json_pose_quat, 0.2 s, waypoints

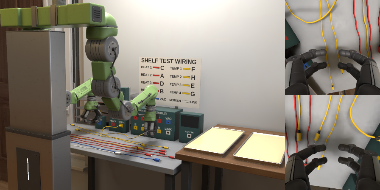R 532 -212 850, 1 -2 -100, 97 26 1, 27, tips 19 -22 131, 18 21 131, -18 22 131, -18 -22 131. L 554 232 867, 1 2 -100, -93 37 0, 27, tips 18 21 130, 18 -22 131, -18 -22 131, -18 21 130. Base. Camera -1061 -1027 1351, 87 48 -14, 48 -88 1
{"right": {"position": [0.532, -0.212, 0.850], "rotation": [0.011, 0.608, 0.794, -0.003], "gripper": 0.027, "thumb": [0.019, -0.022, 0.131], "index": [0.018, 0.021, 0.131], "middle": [-0.018, 0.022, 0.131], "ring": [-0.018, -0.022, 0.131]}, "left": {"position": [0.554, 0.232, 0.867], "rotation": [0.010, -0.560, 0.828, 0.007], "gripper": 0.027, "thumb": [0.018, 0.021, 0.130], "index": [0.018, -0.022, 0.131], "middle": [-0.018, -0.022, 0.131], "ring": [-0.018, 0.021, 0.130]}, "base": [0.000, 0.000, 0.000]}

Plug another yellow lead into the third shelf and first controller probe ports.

{"right": {"position": [0.516, -0.235, 0.837], "rotation": [0.005, 0.689, 0.725, -0.001], "thumb": [0.019, -0.021, 0.131], "middle": [-0.018, 0.021, 0.131], "ring": [-0.018, -0.021, 0.131]}, "left": {"position": [0.551, 0.260, 0.852], "rotation": [0.001, -0.641, 0.767, 0.003], "gripper": 0.028, "thumb": [0.018, 0.021, 0.131], "index": [0.018, -0.021, 0.131], "ring": [-0.018, 0.022, 0.130]}}
